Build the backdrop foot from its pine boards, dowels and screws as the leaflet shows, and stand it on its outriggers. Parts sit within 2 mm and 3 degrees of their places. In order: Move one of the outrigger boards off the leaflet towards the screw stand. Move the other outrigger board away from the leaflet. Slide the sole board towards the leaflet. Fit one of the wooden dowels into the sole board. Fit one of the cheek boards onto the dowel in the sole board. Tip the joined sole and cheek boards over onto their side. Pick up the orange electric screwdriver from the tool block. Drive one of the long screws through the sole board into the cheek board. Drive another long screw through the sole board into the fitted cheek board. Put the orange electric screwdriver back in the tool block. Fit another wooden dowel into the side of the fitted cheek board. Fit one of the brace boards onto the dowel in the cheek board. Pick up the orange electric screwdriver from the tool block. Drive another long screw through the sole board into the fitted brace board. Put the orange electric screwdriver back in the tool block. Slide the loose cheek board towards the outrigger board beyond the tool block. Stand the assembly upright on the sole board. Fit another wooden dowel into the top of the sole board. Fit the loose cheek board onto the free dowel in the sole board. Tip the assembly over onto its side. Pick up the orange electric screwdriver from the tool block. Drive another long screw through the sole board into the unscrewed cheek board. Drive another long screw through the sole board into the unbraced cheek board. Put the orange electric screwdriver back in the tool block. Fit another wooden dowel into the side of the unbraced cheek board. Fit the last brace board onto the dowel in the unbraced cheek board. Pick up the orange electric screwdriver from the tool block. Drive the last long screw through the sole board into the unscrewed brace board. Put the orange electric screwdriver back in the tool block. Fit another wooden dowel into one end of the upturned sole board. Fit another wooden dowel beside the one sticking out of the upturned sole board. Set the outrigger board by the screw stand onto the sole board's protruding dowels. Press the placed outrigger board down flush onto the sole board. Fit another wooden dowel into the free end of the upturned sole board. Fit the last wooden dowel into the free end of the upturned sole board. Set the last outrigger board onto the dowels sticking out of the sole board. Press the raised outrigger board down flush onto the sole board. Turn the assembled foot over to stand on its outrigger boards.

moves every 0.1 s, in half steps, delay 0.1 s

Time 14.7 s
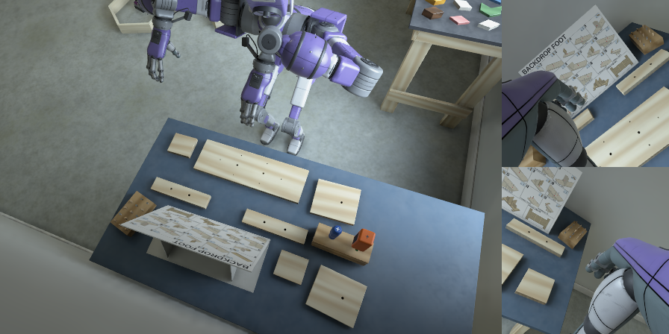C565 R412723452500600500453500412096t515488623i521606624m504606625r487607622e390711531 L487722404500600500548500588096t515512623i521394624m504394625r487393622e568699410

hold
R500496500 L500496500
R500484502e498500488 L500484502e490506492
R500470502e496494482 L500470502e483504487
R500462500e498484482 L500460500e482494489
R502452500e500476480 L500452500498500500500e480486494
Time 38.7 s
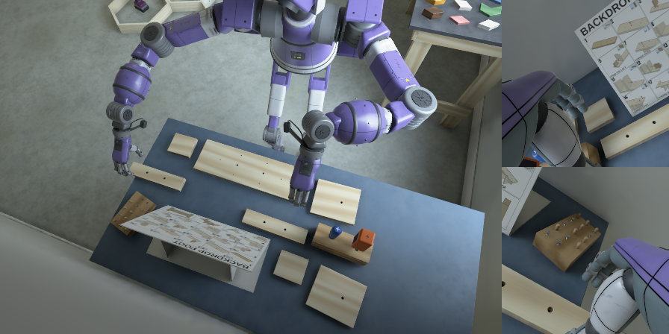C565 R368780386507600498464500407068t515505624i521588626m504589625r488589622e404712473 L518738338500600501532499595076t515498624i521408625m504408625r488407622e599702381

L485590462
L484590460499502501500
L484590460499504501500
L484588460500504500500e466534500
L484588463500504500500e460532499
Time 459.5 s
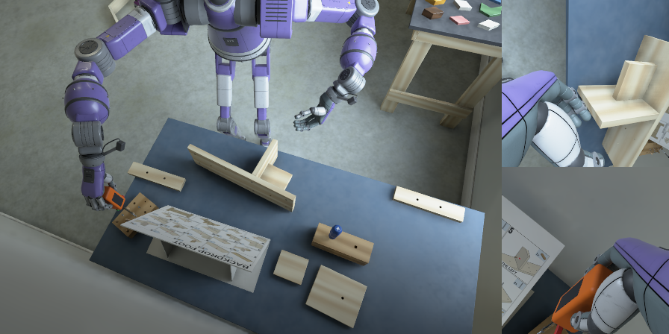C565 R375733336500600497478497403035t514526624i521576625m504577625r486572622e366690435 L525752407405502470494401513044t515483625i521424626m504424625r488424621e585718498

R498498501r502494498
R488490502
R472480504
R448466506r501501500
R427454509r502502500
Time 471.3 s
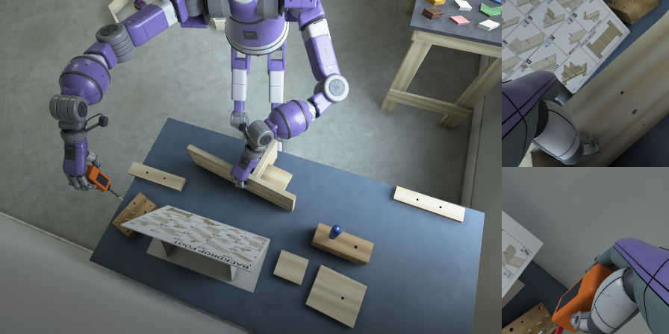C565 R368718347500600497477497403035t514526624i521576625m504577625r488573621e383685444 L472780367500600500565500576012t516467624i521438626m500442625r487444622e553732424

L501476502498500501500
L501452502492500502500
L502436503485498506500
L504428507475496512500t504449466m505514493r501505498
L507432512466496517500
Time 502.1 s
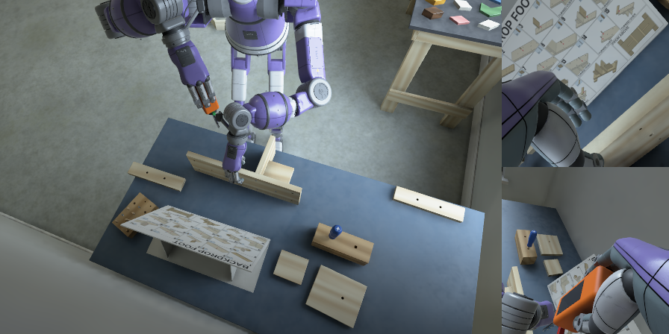C565 R460671383505600498538497408035t510525623i520574625m504577625r487576622e395662443 L470759367520598500543491590045t515483624i521423626m504424625r487423622e537730420

hold
hold
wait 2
L512490502500500502500
L524478505
L540460506501502504500
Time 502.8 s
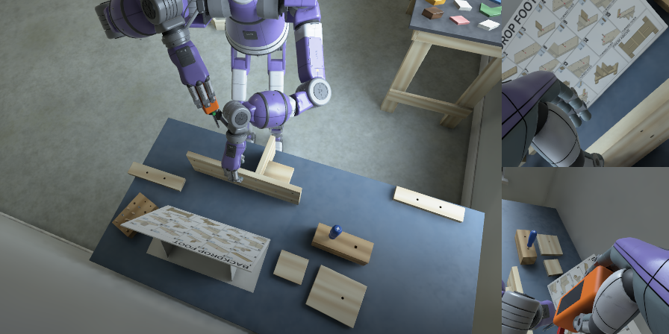C565 R460671383505600498538496408035t510525623i520574625m504577625r487576622e395662443 L471758367520598500543492590045t515483624i521423626m504424625r487423622e538730420

L553446509501504504500
L563438513501504504500
L567438514501502504500
L572446515501504506500
L578462516501504506500
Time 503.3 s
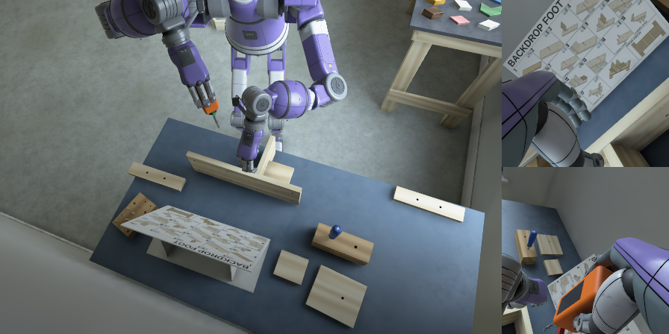C565 R460671383505600498538496408035t510525623i520574625m504577625r487576622e395662443 L488742370515599499546494589045t515483624i521423626m504424625r487423622e555726421

L586480518501504506500e581494533
L594492517500504508500e589496545
L594500519502504509500e585498552
L594502519503504507500
L592510519501504506500
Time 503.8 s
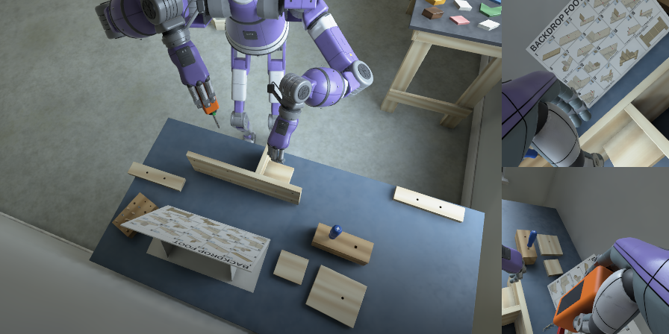C565 R460671383505600498538496408035t510525623i520574625m504577625r487576622e395662443 L509738374508600499549497587045t515483624i521423626m504424625r487423622e573725431

L590518518500504508500
L584524517501504506500
L577528514501504506500
R500498500 L555524509501504504500
L535516507502502502500
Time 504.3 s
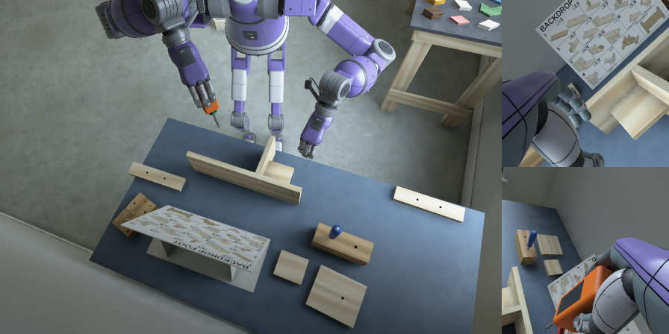C565 R460671383505600498538496408035t510525623i520574625m504577625r487576622e395662443 L533743379501600499553500585045t515483624i521423626m504424625r487423622e593722450

L516508503
L504502501
hold
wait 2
B502503499
B503506497
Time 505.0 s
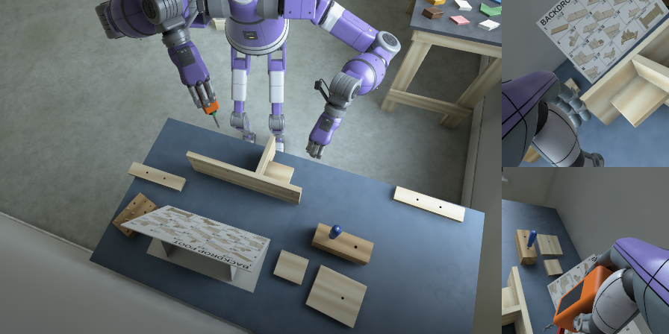C565 R460671383505600498538496408035t510525623i520574625m504577625r487576622e395662443 L538746380500600500554500584045t515483624i521423626m504424625r487423622e596721454

L502502498 B505510496
B507513495
B508516494
B509519493
B511522492
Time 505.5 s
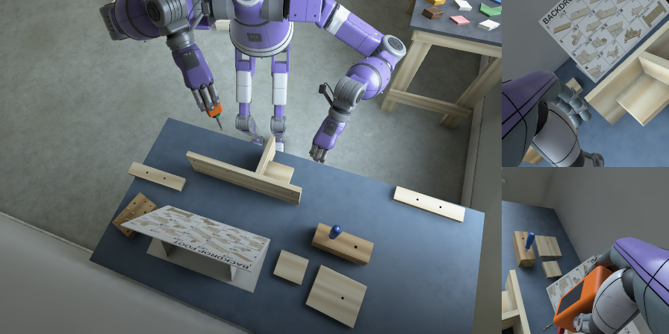C565 R463671379505600498536496407035t510525623i520574625m504577625r487576622e399662441 L541746375500600500555500583045t515483624i521423626m504424625r487423622e600721449

B513524491
B513526490
B515529489
B516532487
B516532487
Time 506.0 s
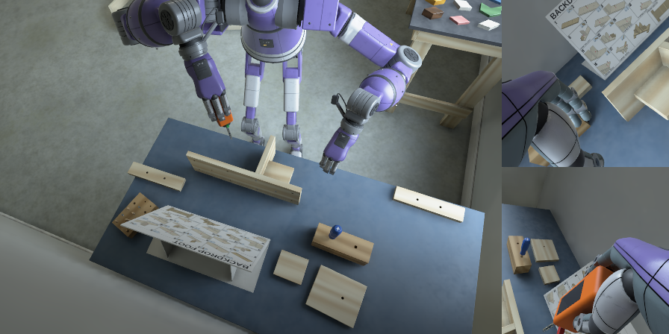C565 R472671370505600498533496406035t510525623i520574625m504577625r487576622e412662434 L549745363500600500559500581045t515483624i521423626m504424625r487423622e613721432

B518534486
B519536486
B519537486
B519538486
B519537486
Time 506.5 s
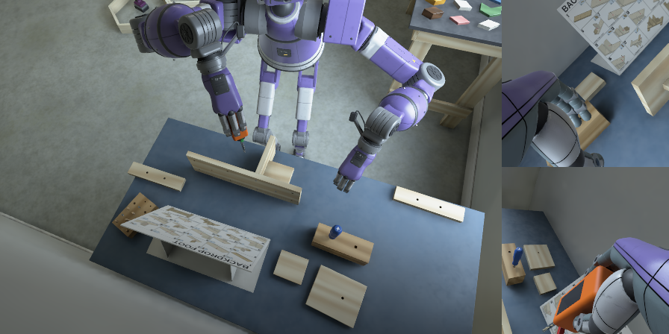C565 R481671359505600498528496404035t510525623i520574625m504577625r487576622e423662427 L558746348500600500562500578045t515483624i521423626m504424625r487423622e624721416

B519538485
B519538485
B519537486
B520537486
B519536486
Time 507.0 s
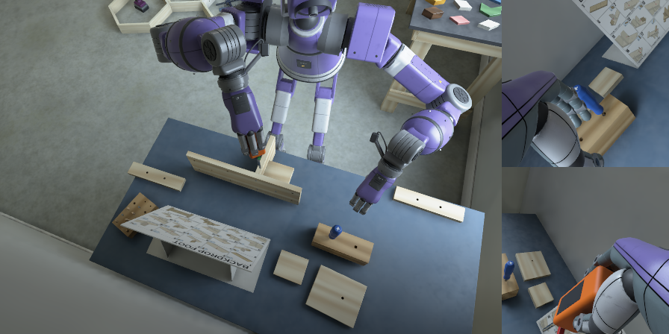C565 R492671346505600497523496403035t510525623i520574625m504577625r487576622e438662417 L568746331500600500567500574045t515483624i521423626m504424625r487423622e638721395

B518535486
B517534487
B516532487
B515530488
B514527489
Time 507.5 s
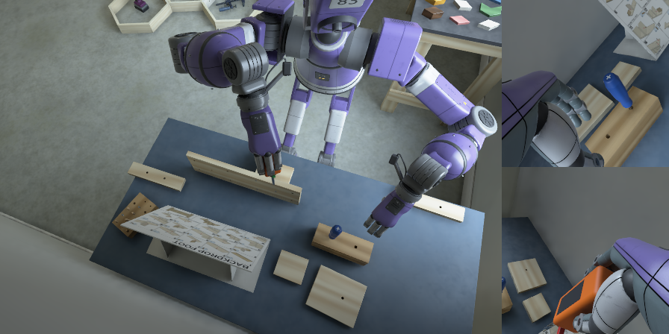C565 R501671334505600497517496402035t510525623i520574625m504577625r487576622e451662407 L576746314500600500571500571045t515483624i521423626m504424625r487423622e649721374

B513525490
B512523491
B511521492
B509518494
B507514495
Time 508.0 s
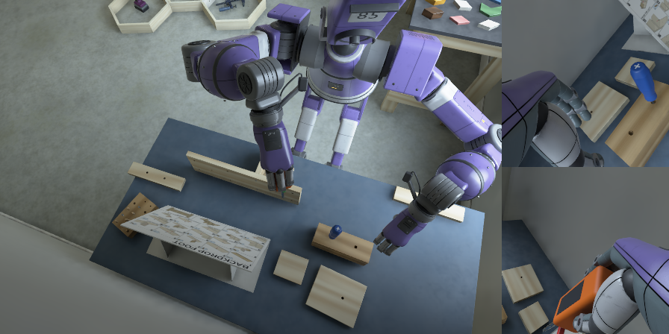C565 R507671323505600497513497401035t510525623i520574625m504577625r487576622e460662398 L582746301500600500573500568045t515483624i521423626m504424625r487423622e657721358

B506511495
B504508496
B502505498
hold
hold
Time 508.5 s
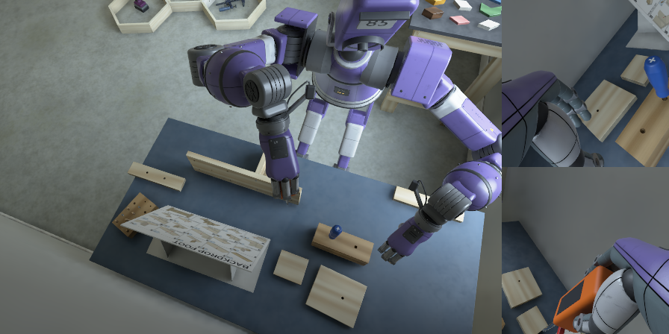C565 R509671320505600497512497401035t510525623i520574625m504577625r487576622e463662396 L583746297500600500574500567045t515483624i521423626m504424625r487423622e659721353

hold
hold
hold
hold
hold
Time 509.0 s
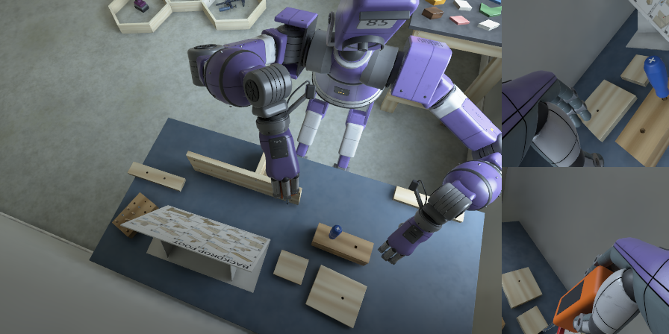C565 R509671320505600497512496401035t510525623i520574625m504577625r487576622e463662396 L583746297500600500574500567045t515483624i521423626m504424625r487423622e659721354

hold
Lt500502501i500496500m500499500
Lt500515501i500481498m500489500r500496500
Lt500535496i500465492m500474497r500480498
Lt499543487i500457484m500458488r500465493
Lt499537482i500468485m500461485r500457485
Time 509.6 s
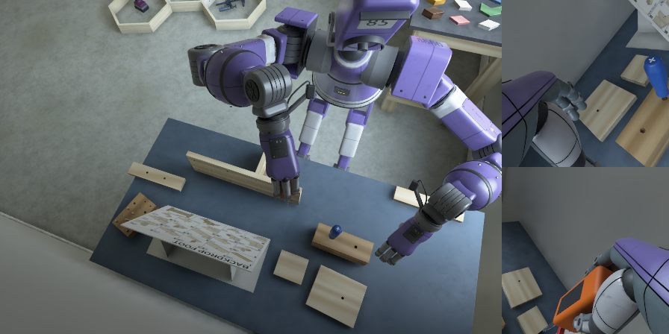C565 R509671320505600497512496401035t510525623i520574625m504577625r487576622e463662396 L583746297500600500574500567096t515515622i521389619m504397622r487403620e659721354

Lt498521485i500481488r501469487
Lt501509491m500487492
Lr500492495
hold
L496502494
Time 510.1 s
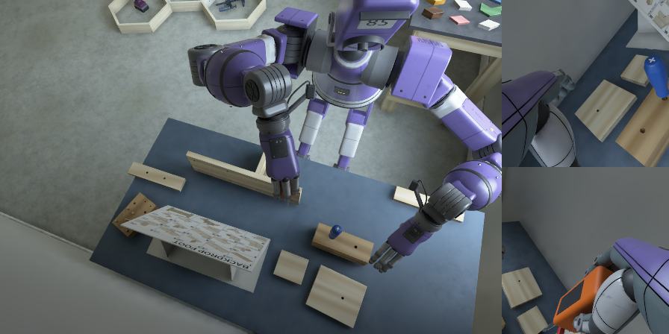C565 R509671320505600497512496401035t510525623i520574625m504577625r487576622e463662396 L583746297500600500574500567096t515536606i521371607m504370608r488370606e659721354

L491506483500498500500r500499499
L480512463500496500500
L468518444500494500500
L461524432500492500500
L459526427498490500500
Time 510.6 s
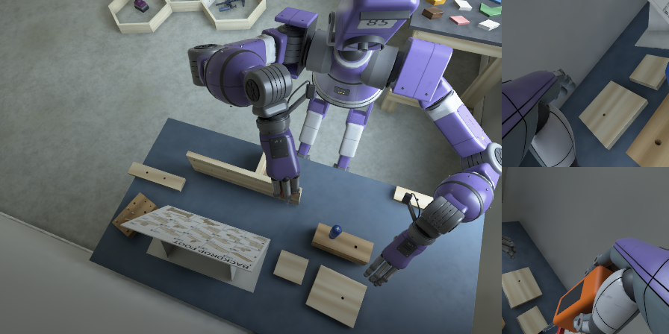C565 R509671320504600497512496401035t510525623i520574625m504577625r487576622e463662396 L576750285500600501571499570096t515536606i521371607m504370608r487369605e648726346

L457528425498490500500
L455532425498490500500
L453540431498488500500
L454548439498486500500
L454554441498486500500
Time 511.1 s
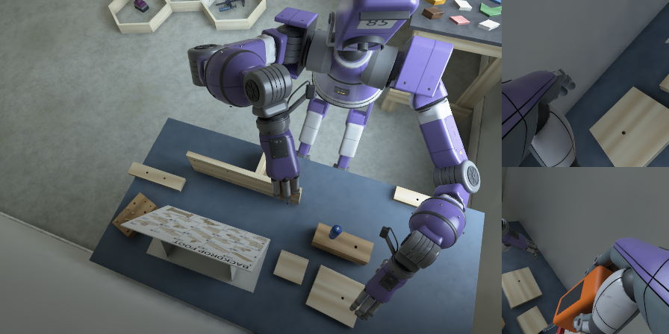C565 R509671320504600497512496401035t510525623i520574625m504577625r487576622e463662396 L564760266500600501563499577096t515536606i521370607m504370608r487369605e628730338

L452558443498484500500
L455560457498484500500
L466560476496484500500
L478560501496484500500
L490564527498484500500
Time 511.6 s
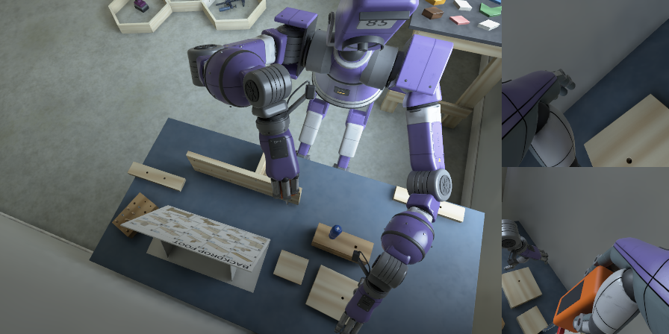C565 R509671320505600497512496401035t510525623i520574625m504577625r487576622e463662396 L554775257500600501553499585096t515536606i521370607m504370608r487369605e613732336

L498560532498488500500
L500558524500492500500
L501548514
L500532506
L500518502
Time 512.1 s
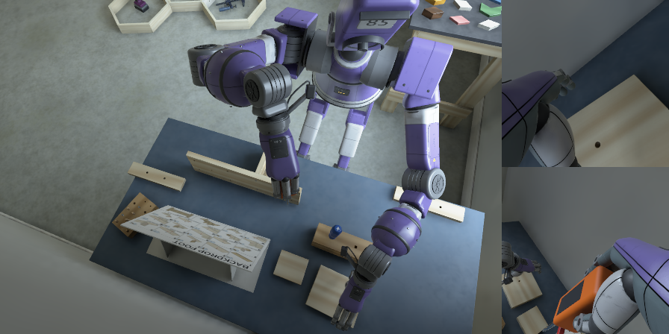C565 R509671320505600497512496401035t510525623i520574625m504577625r487576622e463662396 L553790263500600500546500589096t515536606i521370607m504370608r487369605e613741341

hold
hold
L500500500
L498506500
L498512502
L498522502
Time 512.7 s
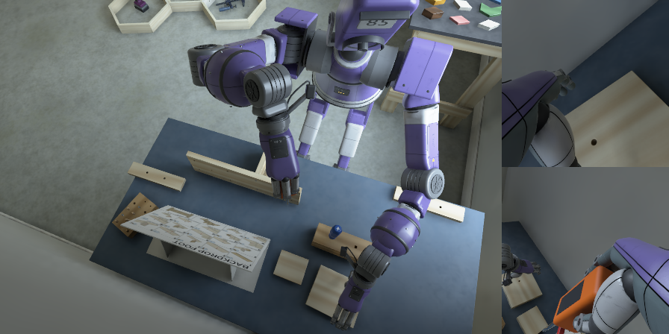C565 R509671320505600497512496401035t510525623i520574625m504577625r487576622e463662396 L553792263500600500546500589096t515536606i521370607m504370608r487369605e613741342

L500528500
L500530500
L500528500
L500522500
L500514500
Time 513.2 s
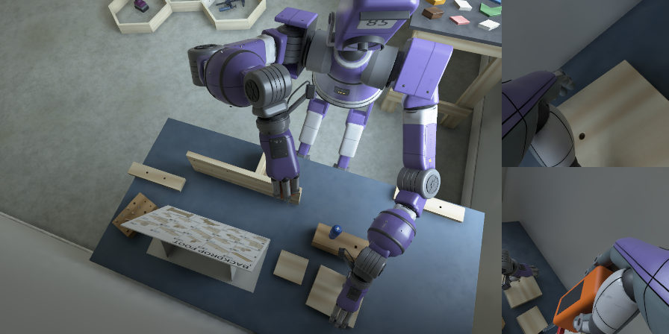C565 R509671320505600497512496401035t510525623i520574625m504577625r487576622e463662396 L553799263500600500546500589096t515536606i521370607m504370608r487369605e610743343

L500506500
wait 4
L502502500
hold
Lt500499501
hold
hold
Li500505505m500505505r500506505
Li500511510m500511509r500512510
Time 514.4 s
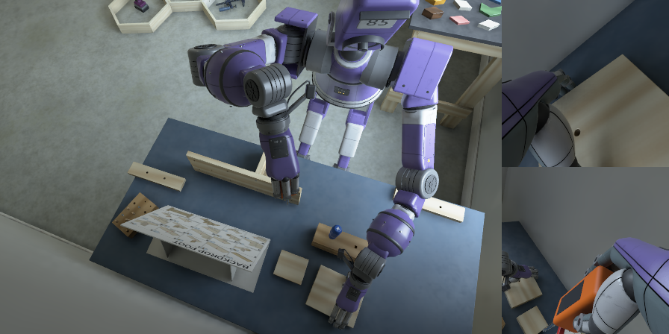C565 R509671320505600497512496401035t510525623i520574625m504577625r487576622e463662396 L553801263500600500546499589096t515536606i521370607m504370608r487369605e610743343

Lt500498501i499500500m500500499r500505504
Lt500495504i500499498m500497496
Li500497496r500497497
Lt500493506i500502502m500501501r500501501
Li500502502r500501501
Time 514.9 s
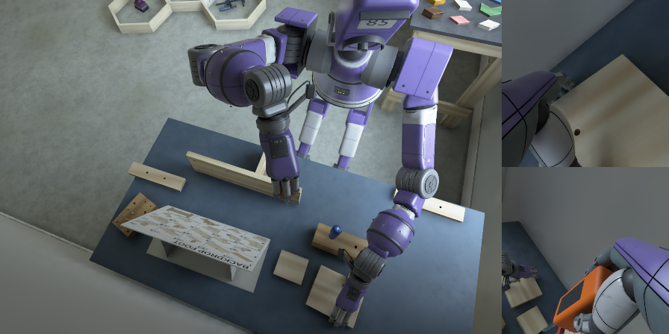C565 R509671320505600497512496401035t510525623i520574625m504577625r487576622e463662396 L553800263500600501546499589096t515534608i521373609m504372609r487374609e610743343

hold
Lr500502501
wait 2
L510504497
L524504494e520496499
L545504489
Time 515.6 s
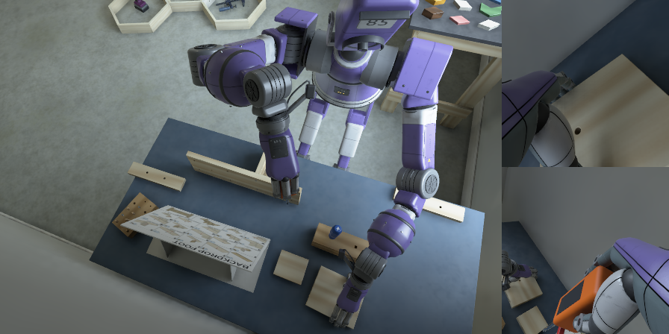C565 R509671320505600497512496401035t510525623i520574625m504577625r487576622e463662396 L555800263500600500546500589096t516533610i521373610m504374611r488375610e612742343

L561504484t498497502
L571504481r500502501
L573504481t498496503i500504503m500501501
L575504481500498500500
L573502483
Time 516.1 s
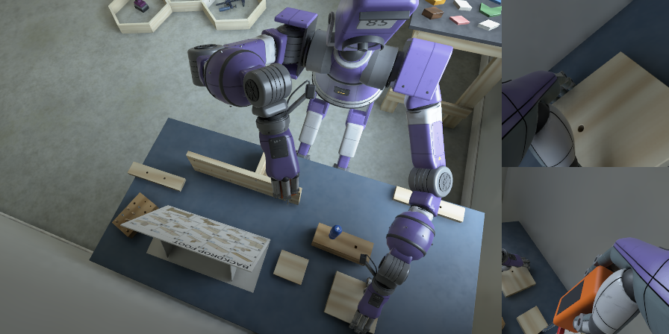C565 R509671320505600497512496401035t510525623i520574625m504577625r487576622e463662396 L572800258500600501545499589096t516533610i522373610m504374612r488376610e621741343

L575502483i499504502
L571504489
L568504502
L567504516
L562504530
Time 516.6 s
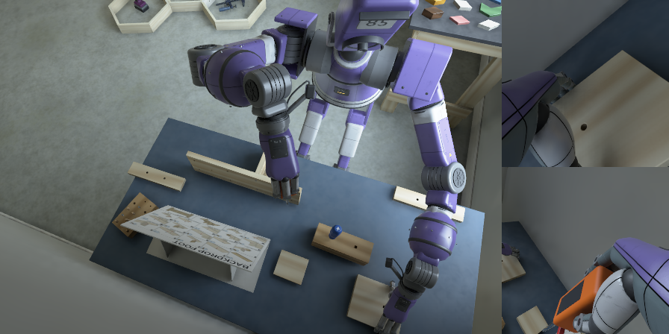C565 R509671320505600497512496401035t510525623i520574625m504577625r487576622e463662396 L589800256500600501545499589096t516533610i522374610m504375612r487376610e628739344

L561502540
L555504548498502500500e573492539
L547504551498506502500t498495503i499505503m500501501r501501500
L538504560500510502500
L530504566500514500500
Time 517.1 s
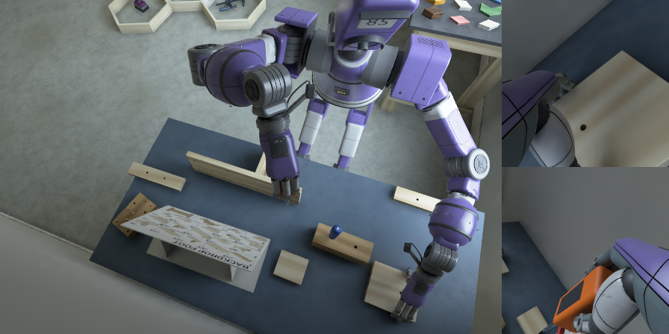C565 R509671320505600497512496401035t510525623i520574625m504577625r487576622e463662396 L604800270500600500548500588096t514533610i521374610m504375612r488376610e649737355

L529504570500514500500
L527504570500514502500t501496503r500500501
L527504570500516502500
L527504570500516500500
L525504571500514500500t501496502r500503501
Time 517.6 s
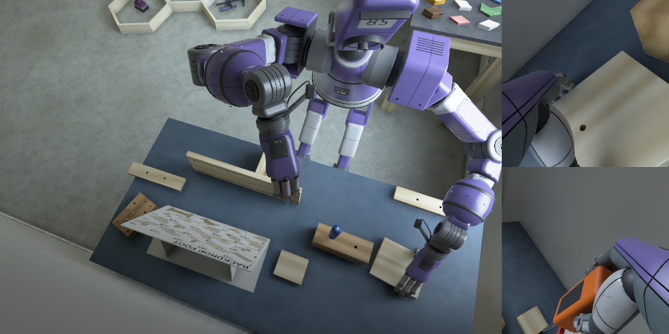C565 R509671320505600497512496401035t510525623i520574625m504577625r487576622e463662396 L612800288501600499559500580096t515532611i521374610m504375613r488375611e665728366

L523504571502514502500
L515504571502512502500
L503504570500508502500r499500500
L486504567
L472504568
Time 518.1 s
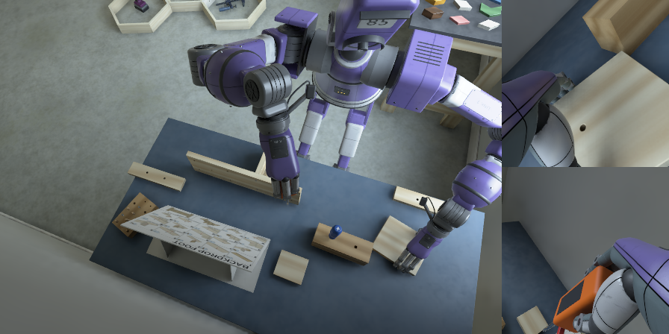C565 R509671320505600497512496401035t510525623i520574625m504577625r487576622e463662396 L615800304501600500566500575096t514533610i520374610m504375613r487376610e673716371

L462504565
L456504557
L449504551t503496503m500502501r501501500
L451504545
L460504537
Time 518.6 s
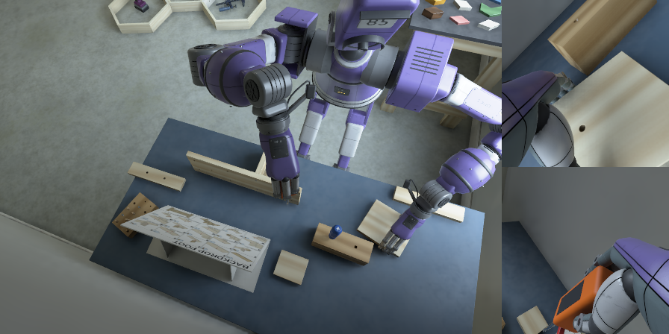C565 R509671320505600497512496401035t510525623i520574625m504577625r487576622e463662396 L603800320500600500566500575096t514533610i520374610m504375613r487376610e675719376

L474504524t503496503m499501500r500499500
L485504513
hold
L496504504r500501501
hold
Lt502497501i501503502
Lt501499500i500501500
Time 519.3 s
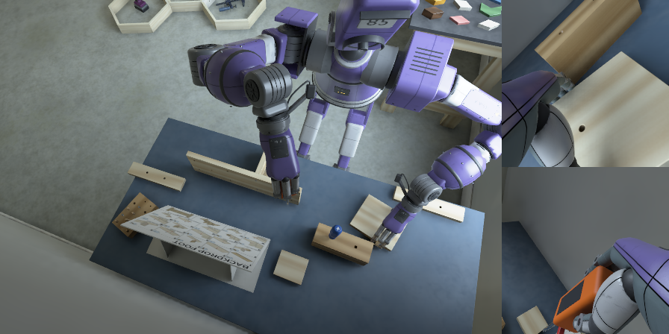C565 R509671320505600497512496401035t510525623i520574625m504577625r487576622e463662396 L600800323500600500566500575096t514533610i520374610m503375613r487376611e674722377

Lt500500499i500499500m500499500r500499499
Lt500500499i500499499m500498499r500498498
Lt500501499i500498498m500497498r500497497
Lt500502499i500498498m500497497r500496497
Lt500502498i500498498m500497497r500497497
hold
Lt500501498r500499499
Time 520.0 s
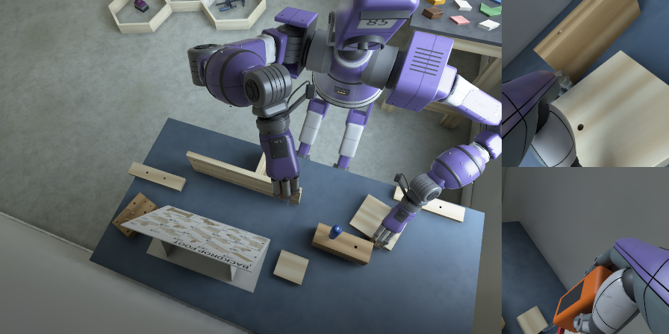C565 R509671320505600497512496401035t510525623i520574625m504577625r487576622e463662396 L599801324500600500566500575096t514537606i520370607m503371609r487371606e674722378

L500498500
L500492500
L500478500
L500464500t501500500i501500500r500498498
L500448500t501499501m501499499
L500442500r500499499e508422469
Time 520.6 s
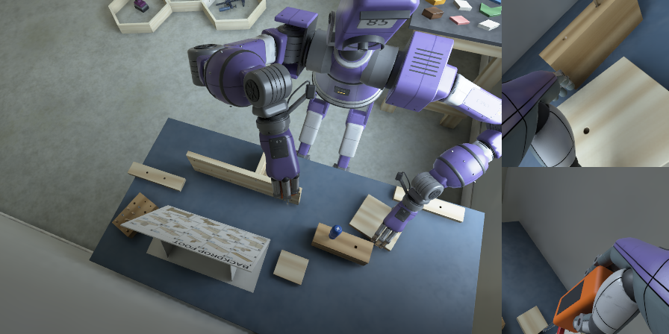C565 R509671320505600497512496401035t510525623i520574625m504577625r487576622e463662396 L599796324500600500566500575096t514537605i520370607m503370609r487370606e675718376

L500454500
L500470500
L500486500
hold
L500500500
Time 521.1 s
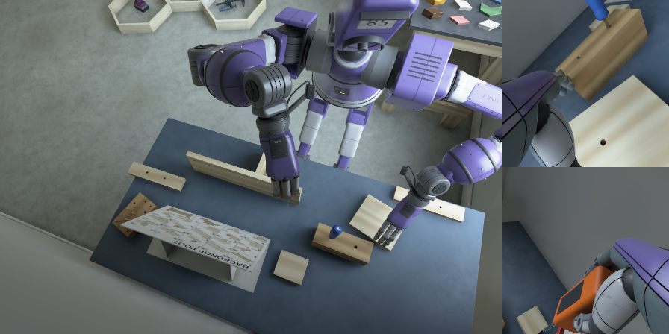C565 R509671320505600497512496401035t510525623i520574625m504577625r487576622e463662396 L599786324500600500566500575096t515536606i521370607m504369608r487369605e676702370

hold
hold
L492492507
L481480513500502500500
L465464522
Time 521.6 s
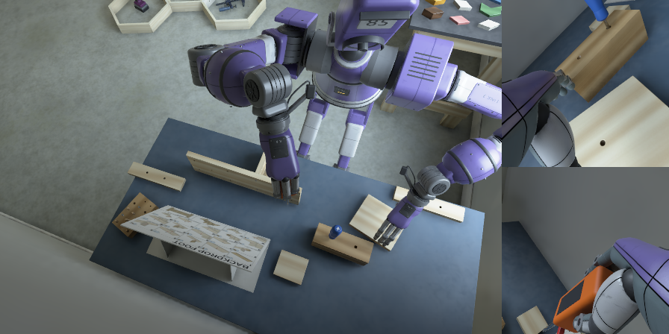C565 R509671320505600497512496401035t510525623i520574625m504577625r487576622e463662396 L598784324500600500566500575096t515536606i521370607m504369608r487369605e676702370

L458452525500502500500
L460448503500502500500
L464448476500504500500
L473450448
L481450427500504500500
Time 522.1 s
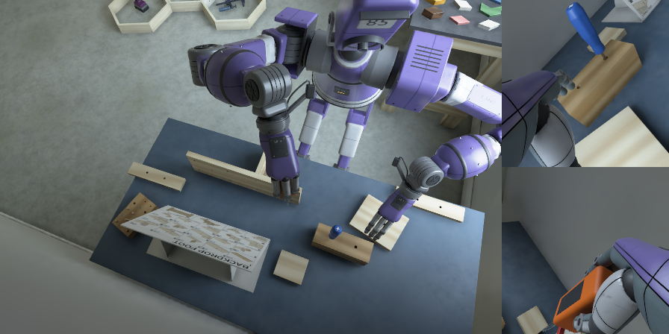C565 R509671320505600497512496401035t510525623i520574625m504577625r487576622e463662396 L589773325500600500568500574096t515536606i521370607m504369608r487369605e674712371

L485450419
L485450417500502500500
L485450421500504500500
L487448425
L494446446498504500500
